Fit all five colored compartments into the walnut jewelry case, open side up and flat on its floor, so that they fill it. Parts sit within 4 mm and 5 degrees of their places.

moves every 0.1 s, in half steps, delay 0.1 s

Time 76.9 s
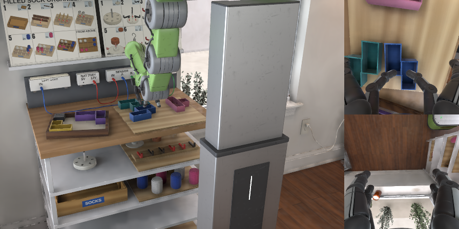C523 R633633753500600500409500459126t518426647i518574647m482574647r482426647e609579680 L469666676516598509550500413126t518598631i518396628m482482646r482518646e483620599

L496498496
hold
hold
L500510498
L500524498
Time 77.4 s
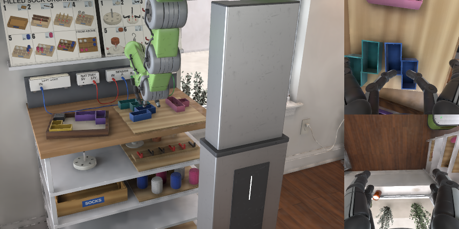C523 R633633753500600500409500459126t518426647i518574647m482574647r482426647e609579680 L469667676516598509550500413126t518598631i518396628m482482646r482518646e483620599

L500534496
L498536496
L498528496
L500518498
L500508498
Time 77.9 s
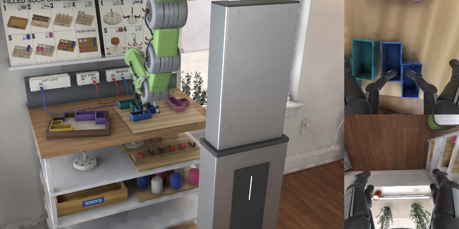C523 R633633753500600500409500459126t518426647i518574647m482574647r482426647e609579680 L469675676516598508550500413126t518598631i518396628m482482646r482518646e483621598

hold
hold
Lm500509500r500491500
Lm500512498r500488498
Lm500512498r500487498
Lr500492498
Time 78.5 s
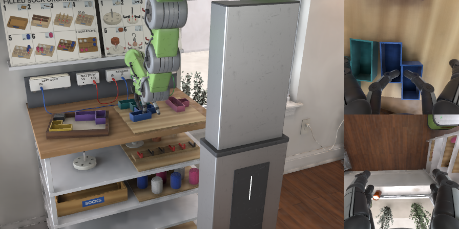C523 R633633753500600500409500459126t518426647i518574647m482574647r482426647e609579680 L469675676516598509550500413126t518598631i518396628m482491645r482509645e483621598

Lm500506498r500493498
Lm500510497r500490497
Lm500513495r500486495
Lm500516493r500484493
Lm500517491r500483491
Lm500518491r500482491
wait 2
L500484496
L500466496
L498444498
L500434498
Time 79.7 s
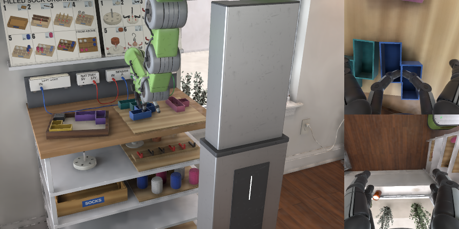C523 R633633753500600500409500459126t518426647i518574647m482574647r482426647e609579680 L469671676516598509550500413126t518598631i518396628m482493646r482507646e483621598

L500438498
L500454498
L498476498
L498490498
hold
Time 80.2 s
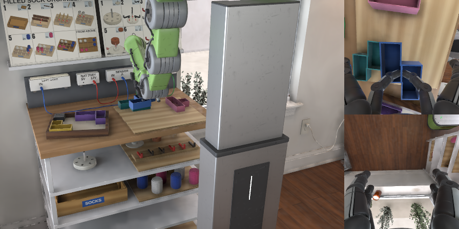C523 R633633753500600500409500459126t518426647i518574647m482574647r482426647e609579680 L469659676516598509550500413126t518598631i518396628m482493646r482507646e482619600

hold
L493498493500506500500
L488496487500514500500
L482496480500522500500
L475496477500528500500
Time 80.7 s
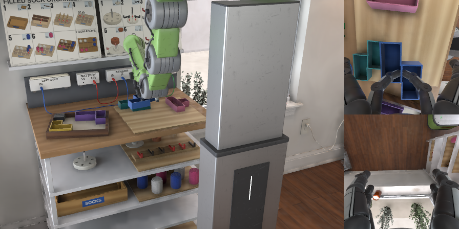C523 R633633753500600500409500459126t518426647i518574647m482574647r482426647e609579680 L467659675516598508544500410126t518598631i518396628m482493646r482507646e482618600

L469498473500534500500
L466498472500538500500
L464498470500538500500
L464498470500540500500
L464500470498540500500
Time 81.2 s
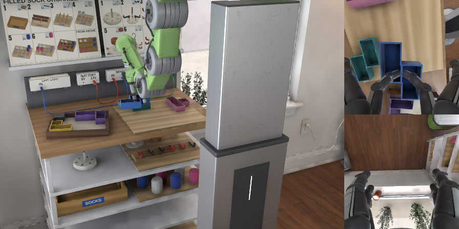C523 R633633753500600500409500459126t518426647i518574647m482574647r482426647e609579680 L459659668518598503515500401126t518598631i518396628m482493646r482507646e479617598

L464498470498540500500
L462500468500540500500
Re500496504 L462498468500540500500e489476495
L462498470500540500500e490474497
Re498494502 L462498470500538500500e490470497
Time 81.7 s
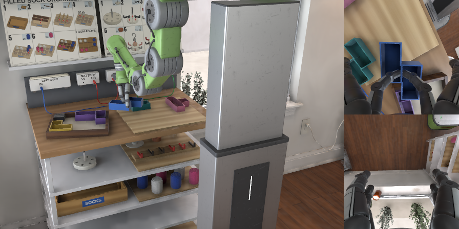C523 R633633753500600500409500459126t518426647i518574647m482574647r482426647e609579680 L450659661518598496479500402126t518598631i518396628m482493646r482507646e476612597

L462500470500538500500
L462502468498540502500
L460500470500540502500
L460500470500540500500
L460500470500540500500
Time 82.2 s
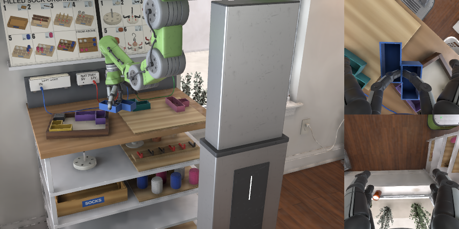C523 R633633753500600500409500459126t518426647i518574647m482574647r482426647e609579680 L440659654516598491447500415126t518598631i518396628m482493646r482507646e473608596

L460500470500540500500
L463502472500538500500
L460502470500538502500
L459502473500538502500
L458502471498540502500
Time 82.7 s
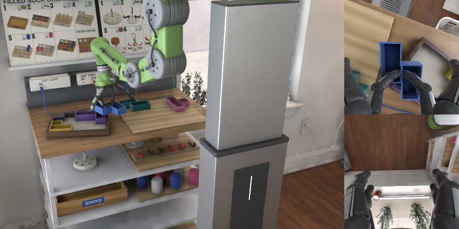C523 R633633753500600500409500459126t518426647i518574647m482574647r482426647e609579680 L430660647511598486421500439126t518598631i518396628m482493646r482507646e470605595

L459502473500540500500
L461504472500540500500
L463506474500536500500
L465506476500534502500
L469506479500530502500
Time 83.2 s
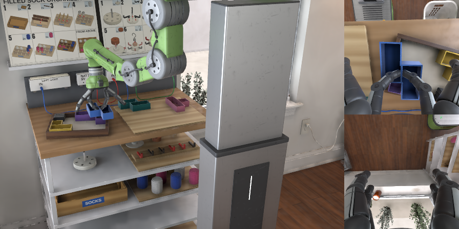C523 R633633753500600500409500459126t518426647i518574647m482574647r482426647e609579680 L420661641506598483405501469126t518598631i518396628m482493646r482507646e468604594

L476506483500524500500
L482508488500516500500
L489508491500510502500
L493506495
L498502496
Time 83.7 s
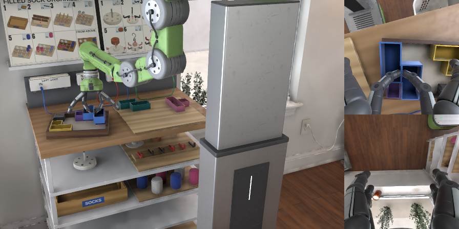C523 R633633753500600500409500459126t518426647i518574647m482574647r482426647e609579680 L415663638503598482401500485126t518598631i518396628m482493646r482507646e467604593

hold
hold
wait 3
L502500498
hold
hold
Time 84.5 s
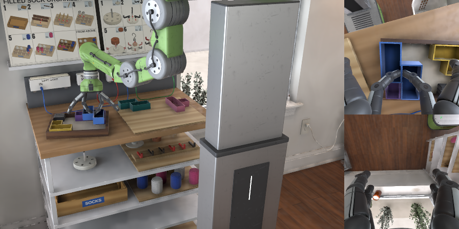C523 R633633753500600500409500459126t518426647i518574647m482574647r482426647e609579680 L415664638502598482401500485126t518598631i518396628m482493646r482507646e467604593

hold
L500506498
L500514498
L500518498
L500516498
L500518496
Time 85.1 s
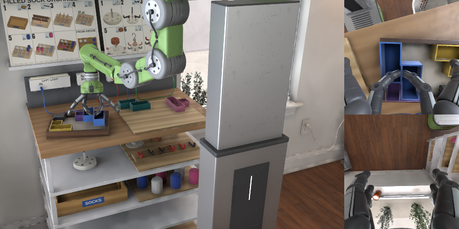C523 R633633753500600500409500459126t518426647i518574647m482574647r482426647e609579680 L416666638502598482401500485126t518598631i518396628m482493646r482507646e467606593

L500520496
L502524498
L502522500502502500500
L504522500
L504520498
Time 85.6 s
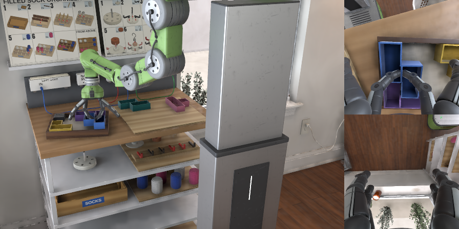C523 R633633753500600500409500459126t518426647i518574647m482574647r482426647e609579680 L416672638502598482401500486126t518598631i518396628m482493646r482507646e468608593

L502514496
L500506498
hold
hold
hold
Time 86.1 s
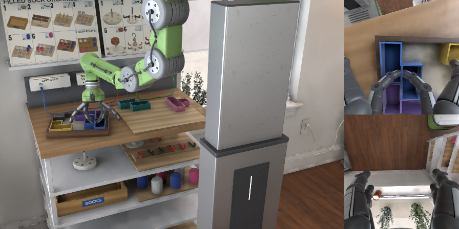C523 R633633753500600500409500459126t518426647i518574647m482574647r482426647e609579680 L416675638502598482401500486126t518598631i518396628m482493646r482507646e468609593

Lm500491499r500509499
Lr500508499
L500500496r500508498
L500500496m500491500r500510500
Lm500496501r500505501
Lm500498502r500502502
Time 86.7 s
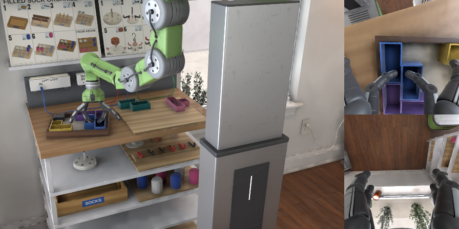C523 R633633753500600500409500459126t518426647i518574647m482574647r482426647e609579680 L416675638502598482401500486126t518598631i518396628m482482645r482519645e468609593

hold
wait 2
L500486498
L500474500
L505460507500506500500
L512456519500514500500
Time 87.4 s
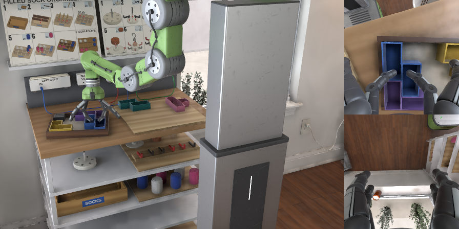C523 R633633753500600500409500459126t518426647i518574647m482574647r482426647e609579680 L417670639502598482401500487126t518598631i518396628m482482647r482518646e468607593

L522460536500526500500
L530472549498534500500
L533482559498538500500
L535488560500540498500
L535490560502542498500
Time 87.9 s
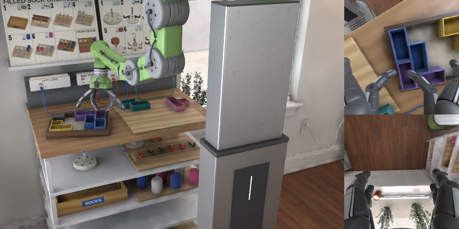C523 R633633753500600500409500459126t518426647i518574647m482574647r482426647e609579680 L424664652497598482401500516126t518598631i518396628m482482647r482518646e470603600

L535492558502540500500
L535494560500540500500
L535496560500540500500
L535496560502540500500
L535498560502540500500
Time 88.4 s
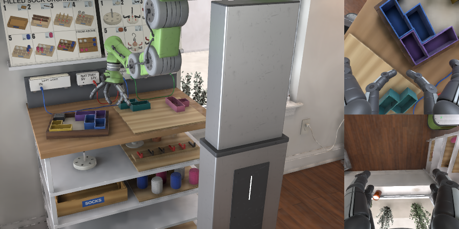C523 R633633753500600500409500459126t518426647i518574647m482574647r482426647e609579680 L433662668491598484413500550126t518598631i518396628m482482647r482518646e473600608

L535500562502540500500
L535500562502540500500
L537500562502540500500
L537502560502540500500
L535504558502538500500
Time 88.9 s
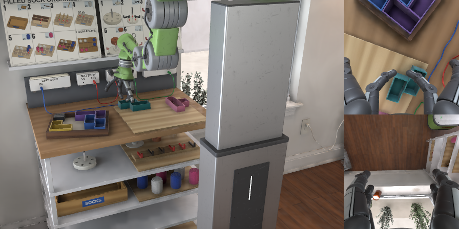C523 R633633753500600500409500459126t518426647i518574647m482574647r482426647e609579680 L442663685486598488437500577126t518598631i518396628m482482647r482518646e476596619

L532506553502536500500
L527506545502530500500
L520508536502524500500
L515508524502516500500
L510508513502510500500
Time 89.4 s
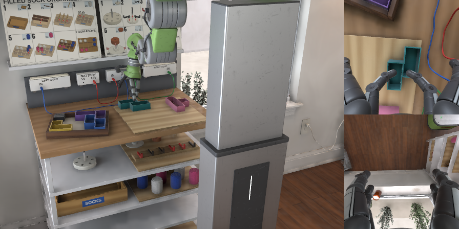C523 R633633753500600500409500459126t518426647i518574647m482574647r482426647e609579680 L449665696483598492457500590126t518598631i518396628m482482647r482518646e478592627

L504506504
hold
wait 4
L498498496
hold
hold
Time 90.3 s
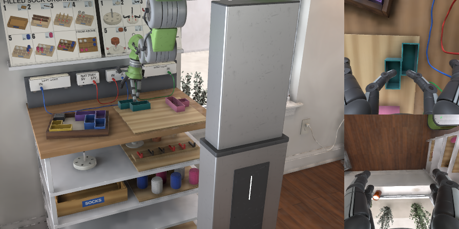C523 R633633753500600500409500459126t518426647i518574647m482574647r482426647e609579680 L449666697483598493459500591126t518598631i518396628m482482647r482518646e478592627

hold
L499508494
L499522494
L497534494
L498538496
L500530496
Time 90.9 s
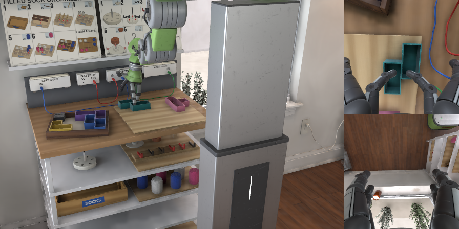C523 R633633753500600500409500459126t518426647i518574647m482574647r482426647e609579680 L449672697483598492459500591126t518598631i518396628m482482647r482518646e478593628

L502518496
hold
L500500496
hold
hold
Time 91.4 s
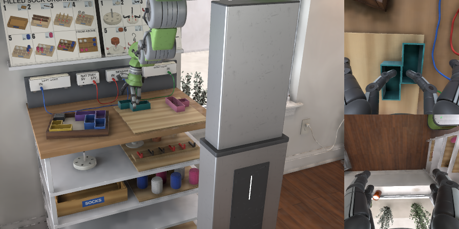C523 R633633753500600500409500459126t518426647i518574647m482574647r482426647e609579680 L449675697483598493459500591126t518598631i518396628m482482647r482518646e478594629

Lm500509500r500491500
Lm500513498r500488499
Lm500513497r500487498
Lr500492498
Lm500506498r500493498
Lm500510496r500490496
Lm500513495r500487494
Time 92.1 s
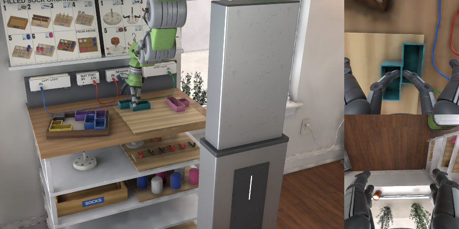C523 R633633753500600500409500459126t518426647i518574647m482574647r482426647e609579680 L449675697483598493459500591126t518598631i518396628m482493646r482508646e478594629

Lm500516493r500484492
Lm500517492r500482491
Lm500518491
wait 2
L500482496
L500464496
L500444496
Re500496502 L500434496e500476500
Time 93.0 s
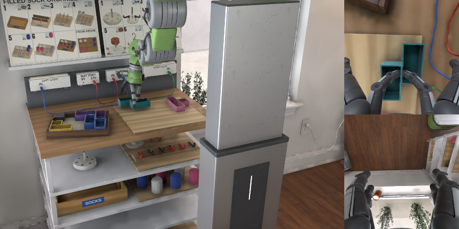C523 R633633753500600500409500459126t518426647i518574647m482574647r482426647e609579680 L449669697483598493459500591126t518598631i518396628m482493646r482507646e478594627

L500438496
L500452496
L500474496
hold
hold
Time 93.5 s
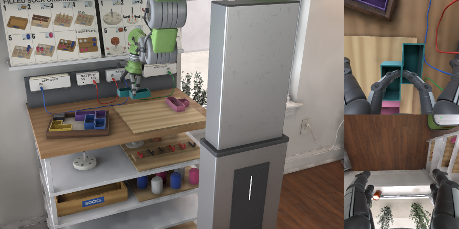C523 R633633753500600500409500459126t518426647i518574647m482574647r482426647e609579680 L449659697483598493459500591126t518598631i518396628m482493646r482507646e479590626

hold
L488496483500502500500
L476494469500504500500
L460496450500506500500
L451496439500508500500
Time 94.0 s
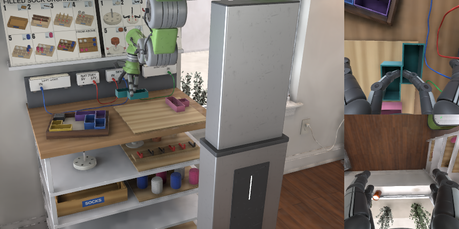C523 R633633753500600500409500459126t518426647i518574647m482574647r482426647e609579680 L445659692483598493461500592126t518598631i518396628m482493646r482507646e477593622

L439498427500508500500
L434498421500510500500
L432500417498510500500
L430500418498510500500
L430502418500510500500
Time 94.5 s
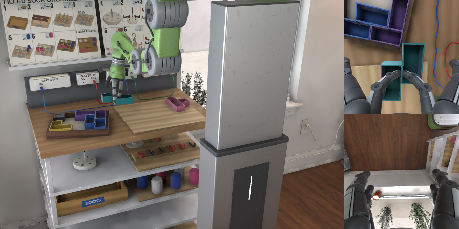C523 R633633753500600500409500459126t518426647i518574647m482574647r482426647e609579680 L428659673482598495469500595126t518598631i518396628m482493646r482507646e474598606

L432502415500510500500
L432502415498510500500
L430502418498510500500
L430504418500510500500
L432506417500510500500
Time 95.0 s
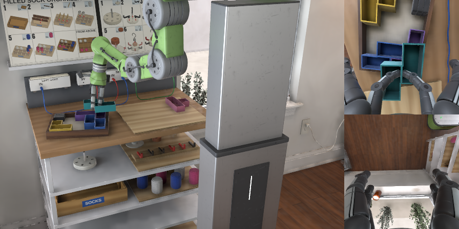C523 R633633753500600500409500459126t518426647i518574647m482574647r482426647e609579680 L411660652483598497478499598126t518598631i518396628m482493646r482507646e471601594

L434506421500510502500
L441508426498508502500
L448510438498506502500
L460512452500506500500
L474512467
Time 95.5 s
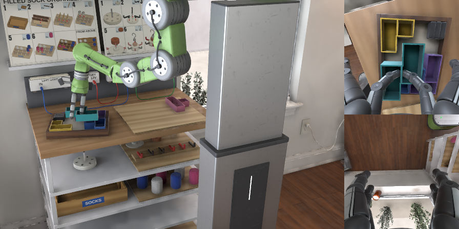C523 R633633753500600500409500459126t518426647i518574647m482574647r482426647e609579680 L397662636482598498485499599126t518598631i518396628m482493646r482507646e467603587

L484510480
L493506491
hold
hold
L500498496
L500500496
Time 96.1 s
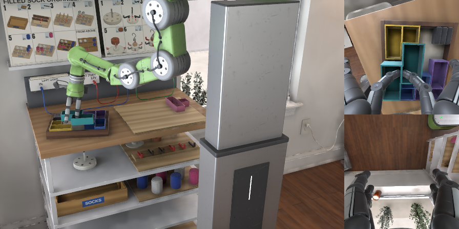C523 R633633753500600500409500459126t518426647i518574647m482574647r482426647e609579680 L395664633482598498486499599126t518598631i518396628m482493646r482507646e467603587

L500506498
L502514500500502500500
L500516498
L500516498
L500518498
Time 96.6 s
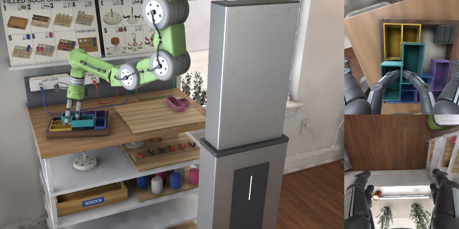C523 R633633753500600500409500459126t518426647i518574647m482574647r482426647e609579680 L395667633482598498487499599126t518598631i518396628m482493646r482507646e467604587

L500520498
L502524496
L502522496500498500500
L502524496
L500518498
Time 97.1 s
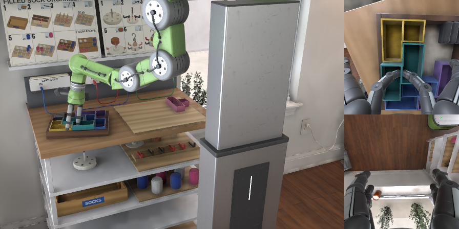C523 R633633753500600500409500459126t518426647i518574647m482574647r482426647e609579680 L395673633482598498486500599126t518598631i518396628m482493646r482507646e467606587

L500514496
L500508496
L500502498
hold
hold
hold
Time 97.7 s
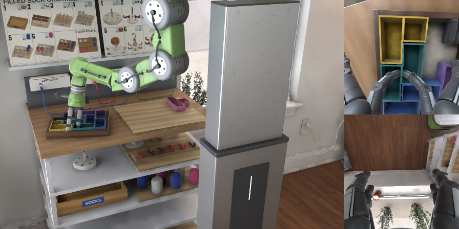C523 R633633753500600500409500459126t518426647i518574647m482574647r482426647e609579680 L395675633482598498486500599126t518598631i518396628m482493646r482507646e467607587

Lm500490500r500510500
Lm500492499r500508499
Lm500492498r500508498
Lm500491500r500509500
Lm500495501r500505501
Lm500498502r500502502
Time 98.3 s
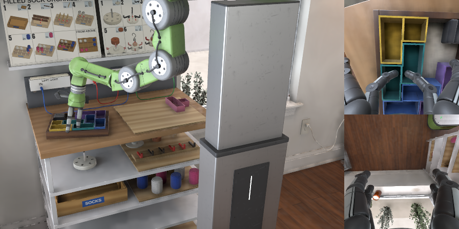C523 R633633753500600500409500459126t518426647i518574647m482574647r482426647e609579680 L395675633482598498486500599126t518598631i518396628m482483644r482518644e467606587

hold
Lm500501501r500499501
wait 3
L500488496
L502476498
L513462507500504500500
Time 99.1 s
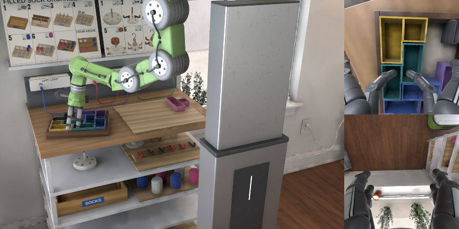C523 R633633753500600500409500459126t518426647i518574647m482574647r482426647e609579680 L395672633482598498486499599126t518598631i518396628m482482646r482518646e467606587

Re498498504 L528460517500510500500e514484502
L552464534500518500500
L574474550500524500500
L587482558500530500500
L590486560500530498500
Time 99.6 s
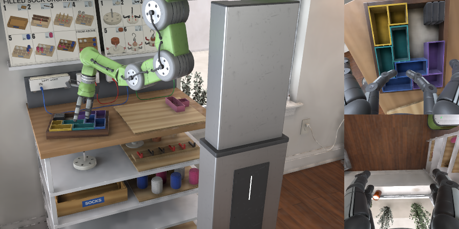C523 R633633753500600500409500459126t518426647i518574647m482574647r482426647e609579680 L410665643481598501503500600126t518598631i518396628m482482646r482518646e475604586

L590490560500530498500
L590492560500530498500
L590496560500532498500
L590494560502532498500
L590496560502530498500
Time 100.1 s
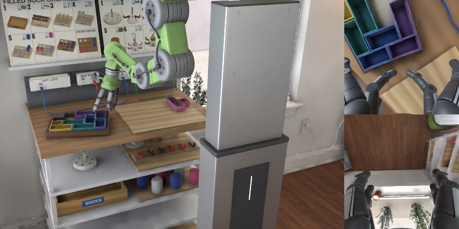C523 R633633753500600500409500459126t518426647i518574647m482574647r482426647e609579680 L433663659482598505530500595126t518598631i518396628m482482646r482518646e481604588

L590496560502530498500
L592498560500530498500
L591498558500530500500
L589498558502530500500
L589498558502532498500
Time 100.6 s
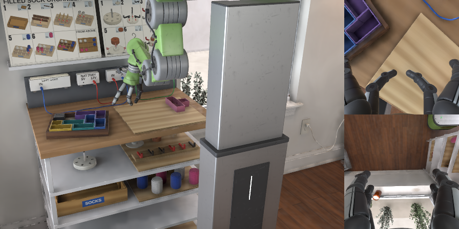C523 R633633753500600500409500459126t518426647i518574647m482574647r482426647e609579680 L456662675484598509554501584126t518598631i518396628m482482646r482518646e486603594

L589498558502532498500
L592500560502530498500
L592500560502530498500
L591500558502530498500
L589502558502530500500
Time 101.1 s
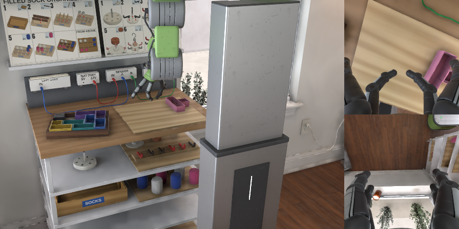C523 R633633753500600500409500459126t518426647i518574647m482574647r482426647e609579680 L480663691488598513575500567126t518598631i518396628m482482646r482518646e492601605

L589504556502530500500e529478555
L587504554502528498500e529474555
L580504549502526498500
L567506540502522498500
L552506532502518500500
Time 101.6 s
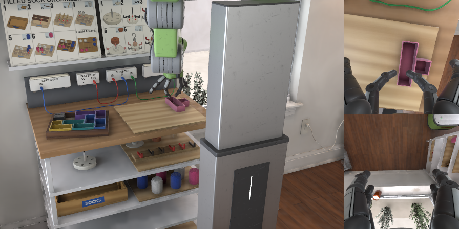C523 R633633753500600500409500459126t518426647i518574647m482574647r482426647e609579680 L501665705491598515588501547126t518598631i518396628m482482646r482518646e499596618

L533506520502512500500
L520506512502508498500
L508504503502504498500
hold
hold
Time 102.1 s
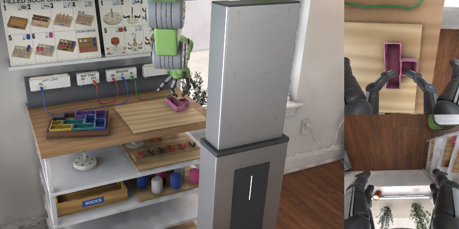C523 R633633753500600500409500459126t518426647i518574647m482574647r482426647e609579680 L507666708492598516591500541126t518598631i518396628m482482646r482518646e501594622

hold
L498510498
L496524496
L496534496
L498536496
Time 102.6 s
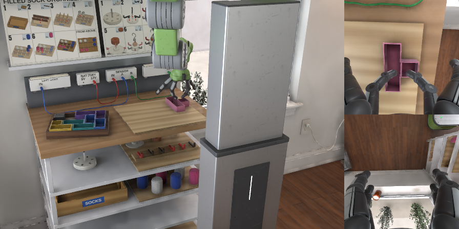C523 R633633753500600500409500459126t518426647i518574647m482574647r482426647e609579680 L506670709492598516591500541126t518598631i518396628m482482646r482518646e501595622

L500530496
L500518496
hold
L500500496
hold
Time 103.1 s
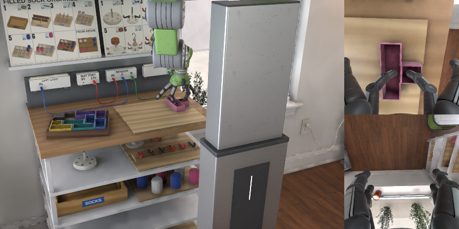C523 R633633753500600500409500459126t518426647i518574647m482574647r482426647e609579680 L507675708493598517591500541126t518598631i518396628m482482646r482518646e501597623

hold
Lm500513498r500487498
hold
Lm500511498r500488498
Lm500506499
Lm500508497r500492497
Lm500512496r500488496
Lm500515494r500485494
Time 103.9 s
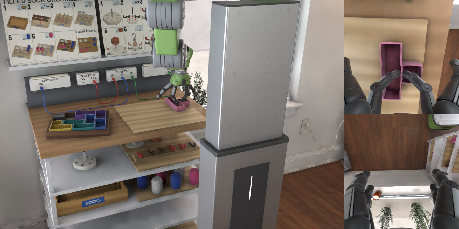C523 R633633753500600500409500459126t518426647i518574647m482574647r482426647e609579680 L507675709493598517591500541126t518598631i518396628m482493646r482507646e501597623

Lm500516493r500484493
Lm500517491r500483491
Lm500518491r500482491
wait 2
L498484496
L498466496
L498444498
L500434496
L500438498
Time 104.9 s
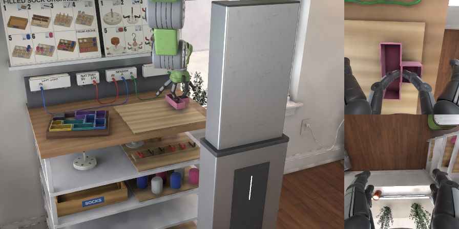C523 R633633753500600500409500459126t518426647i518574647m482574647r482426647e609579680 L506667708493598517591500541126t518598631i518396628m482493646r482507646e501595621

L500454496
L500472498
hold
hold
hold
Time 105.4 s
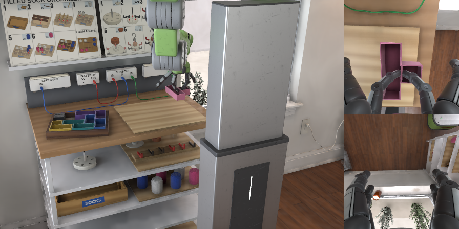C523 R633633753500600500409500459126t518426647i518574647m482574647r482426647e609579680 L507660709493598517591500541126t518598631i518396628m482493646r482507646e501593621

L481496490500496500500
L461496480500490500500
L440496471500484500500
L426496466500478500500
L409496460500474500500
